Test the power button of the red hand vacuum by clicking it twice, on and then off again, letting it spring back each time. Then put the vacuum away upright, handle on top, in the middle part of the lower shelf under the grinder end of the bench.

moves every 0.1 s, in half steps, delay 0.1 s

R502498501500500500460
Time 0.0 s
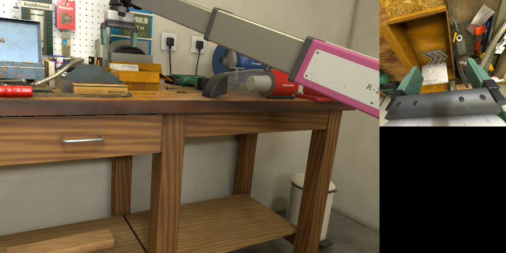C512 R436493535500600500412500452094e455452522

R514492499500504502460
R533484494499510504460
R559472489498518507460
R582466488498526507460
R598462488498530507460
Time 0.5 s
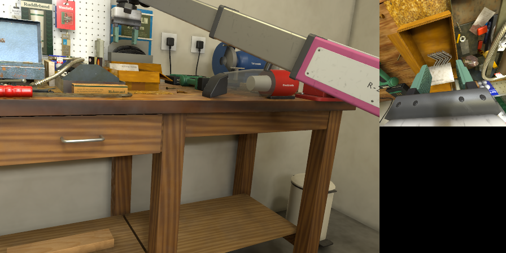C512 R443490534497600500408497460052e462450521

R605462490498534509463
R608468494498534507500
R611472499497534505500
R612476501497532503500
R613480505499534502500
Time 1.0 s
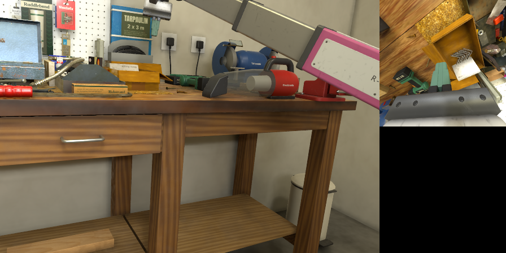C512 R467482532491600499402491485000e489443518

R613482507500534502500
R616482510500534500500
R614484511500532500500
R614486513500532498500
R614488511500532500500
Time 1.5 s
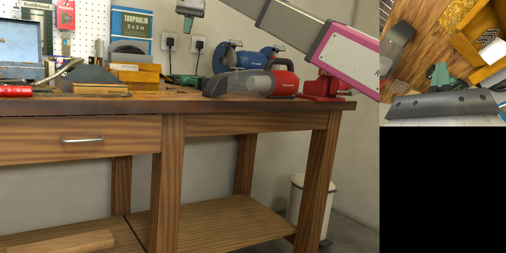C512 R498478534490599502402490516000e516440518

R614488511500534500500
R614488511500534500500
R613488513500534498500
R613490513500534500500
R614492513502534500500
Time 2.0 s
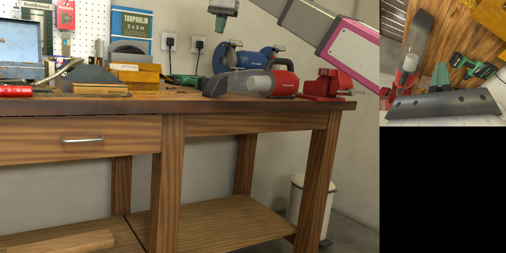C512 R524475537491599504410490541000e542438518

R614494513502534501500
R614496511502536501500
R614500511502536500500
R612506509502538500500
R603516507500538500500
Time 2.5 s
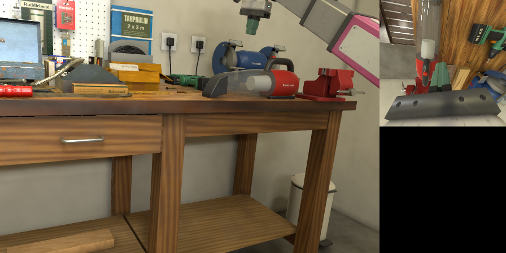C512 R552475540491599508427488567000e568438518

R592526504498538500500
R575532502498534499500
R560532500497530497500
R545530499497524497500
R535524502498518499500
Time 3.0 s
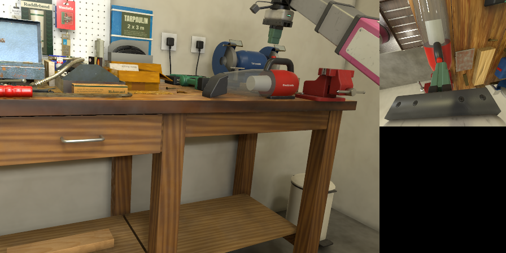C512 R575482541495599509452489587000e586445517

R521516501498510499500
R508506500500504500500
hold
hold
hold
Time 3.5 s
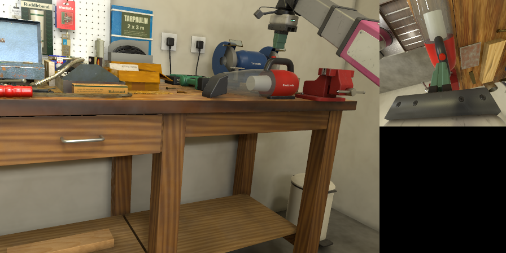C512 R579485541495600509458490590000e590448517

hold
hold
hold
R500496502
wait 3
R498500500
R496504499
R494506500
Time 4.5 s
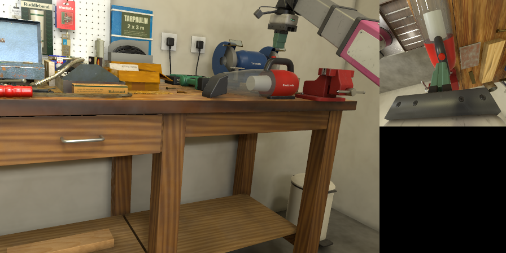C512 R579485541495600509458490590000e590448517

R491508498
R491508498
R491508498
R492508500
R492508500
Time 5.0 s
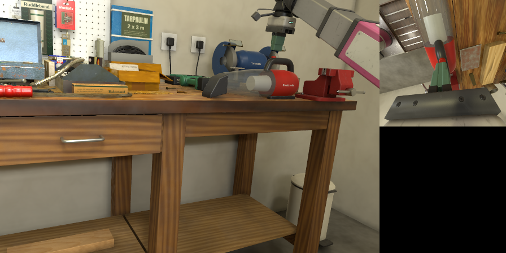C512 R577487541496600509458490590000e588450516

R492508500
R493508498
R493508498
R493508498
R492508500
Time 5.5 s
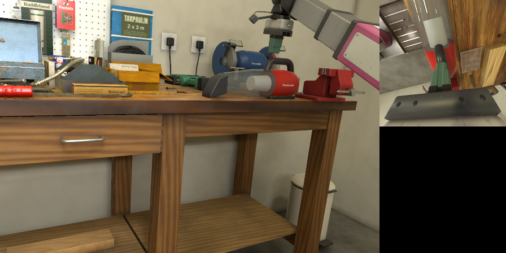C512 R575489540495599509458490590000e586452516

R496510501
R498510500
R500510500
R500510500
R500512500
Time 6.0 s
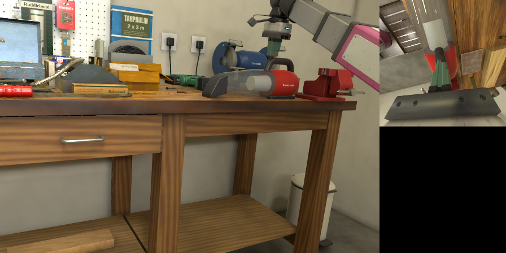C512 R574492540496600509458490590000e586454516

R500498500
hold
hold
hold
hold
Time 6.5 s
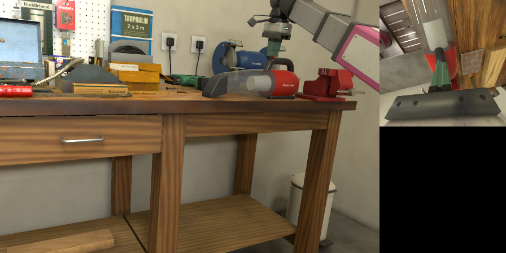C512 R574492540495599509458490590000e586454515

hold
R500492500
R500486500
R500488502
R500494502
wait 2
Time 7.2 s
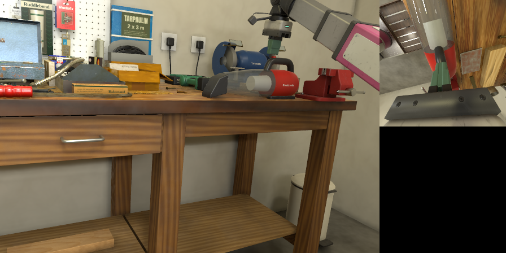C512 R574490540495599509458490590000e586453516

R500504500
R500508500
R500510500
R498510500
R498508500
hold
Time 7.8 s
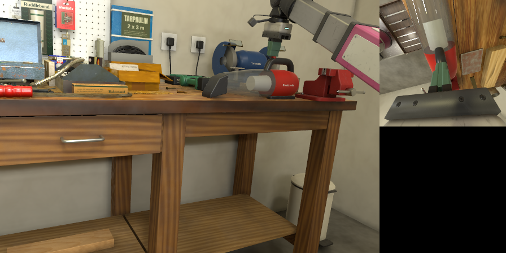C512 R574492540496600509458490590000e586455515

R500494502
R498480500499500502540
R496476499493498514540
R491478498486496526540
R491488498482494533536
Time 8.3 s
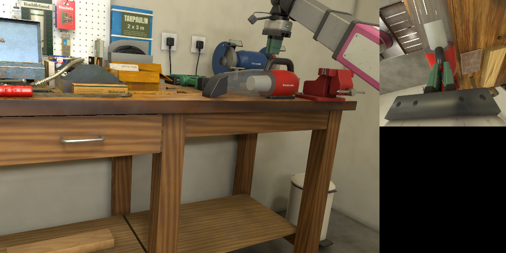C512 R574490540495600508458490590009e587452516

R489494499480494536500
R491498496480494536500
R491496496480494536500
R491494496482494533500
R491494498482494533500
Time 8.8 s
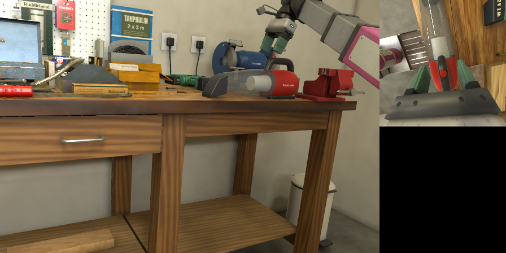C512 R571488539464593490456492589060e597454523

R496496499489496521500
hold
hold
hold
R502522500493500498500
R502546500488500495500
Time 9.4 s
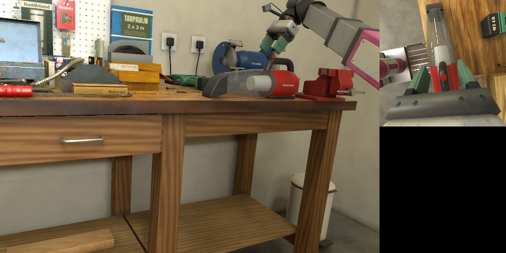C512 R570487539450585481454493589060e601456526

R502560501488500495500
R502556501493500496490
R502542500
R500524500
R500508500
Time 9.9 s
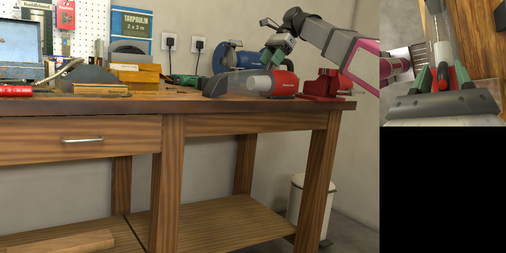C512 R571500538453585475454501589050e601467529

hold
R500498500500500500460
R500498500500500500460
R500498500500500500475
hold
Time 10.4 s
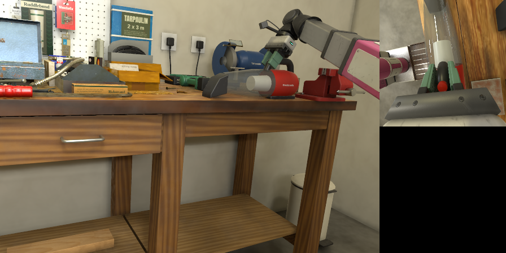C512 R571501538453585475454501589025e601468528

R500496500500500500500
R498490500
R499480502502500501500
R499462502505500503500
R500450502505500505500
R500454502503500505500
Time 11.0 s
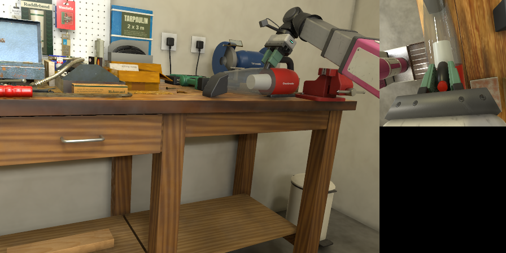C512 R571499539453585477455499589025e601466527

R502472501
hold
hold
hold
R503484481500500506500
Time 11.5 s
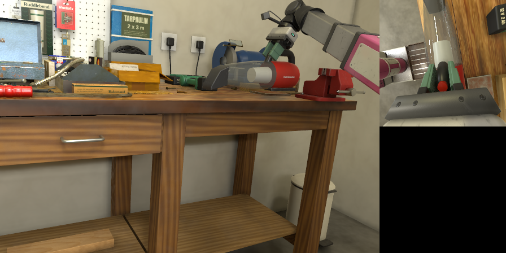C512 R571493539452585479455496589025e601462527

R508472459502500508500
R516464430504502509500
R522466414504502509500
R526480399504500509500
R530500396502498508500
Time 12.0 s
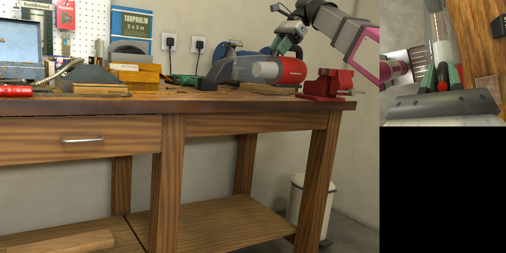C512 R574488524447583482456491589025e606459514

R531530402501498506500
R530554414499498504500
R531576433496496501500
R529588450494494500500
R529598466493492498500
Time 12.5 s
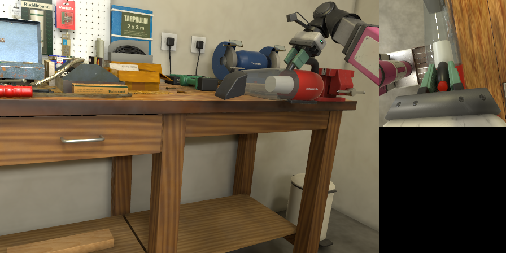C512 R581499504446582482455490589025e614470491

R525602477491494496500
R524604488490494494500
R521604495490494494500
R520604499490494494500
R519604501490496494500
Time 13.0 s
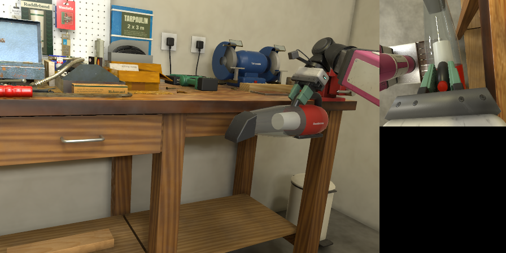C512 R588530498453584472448500585025e617493488

R516604504491496496500
R514604507493496498500
R510604508496498499500
R508604506
R504604507498502500500
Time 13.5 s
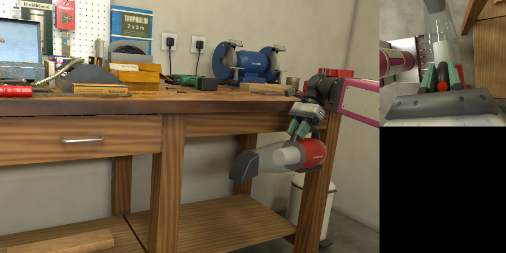C512 R591559499457584466446506584025e618517491

R501604512500504502500
R498602517503506503500
R496602524503506503500
R494598532503504503500
R492596541503504503500
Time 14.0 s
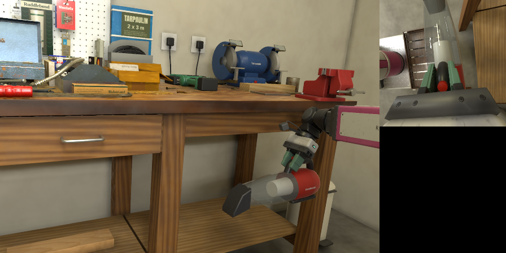C512 R590587503455584470449503586025e618540492

R490592550503504503500
R487590557503504503500
R483584566501504504500
R480580571501504504500
R478572578
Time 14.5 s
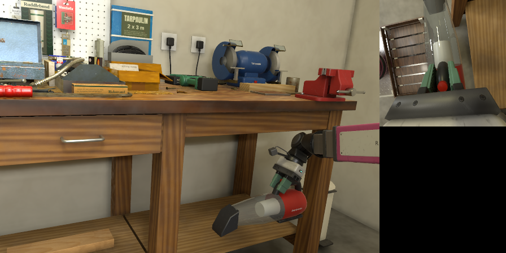C512 R587610514453584475452499588025e616562504

R475566582500502502500
R472560587
R471556592
R470552594
R468548595
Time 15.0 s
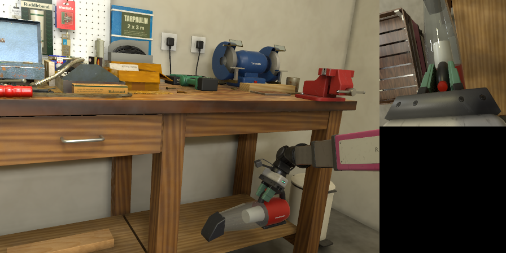C512 R579630538452584476453499588025e609579524

R466544597
R467540599498500500500
R465538599
R465538599
R465536599
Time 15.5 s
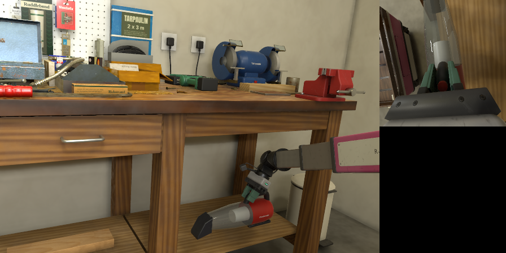C512 R570643562453585475453499588025e601591549

R465536601497500503500
R465534601
R465534601
R465532599500500500500
R466532595
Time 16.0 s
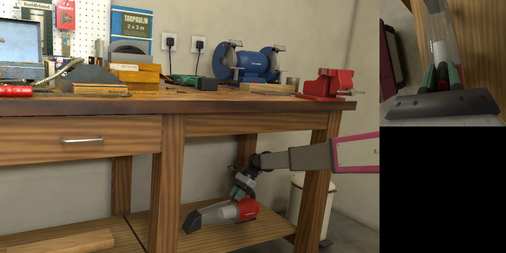C512 R561654587452584474453500588025e592603575

R469526584
R475522572
R481514556
R486510543
R493500522
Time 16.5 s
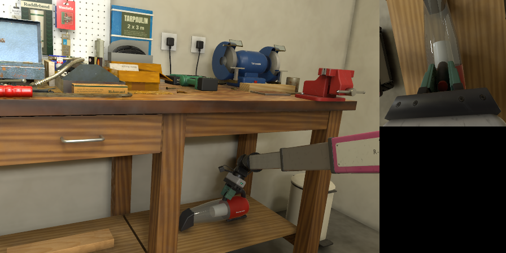C512 R554661606453585475453500588025e584611595

hold
hold
hold
R500492500
R500494500
R500500500
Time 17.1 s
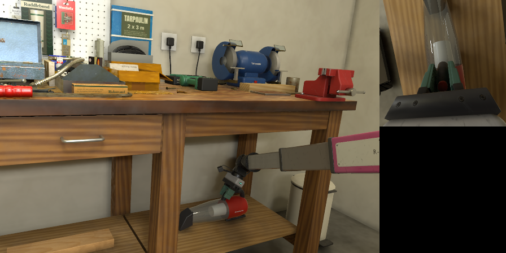C512 R553662607453585475453500588025e583612597

R500504502
R500506502497498503500
R502504500
R502506500
R500492500
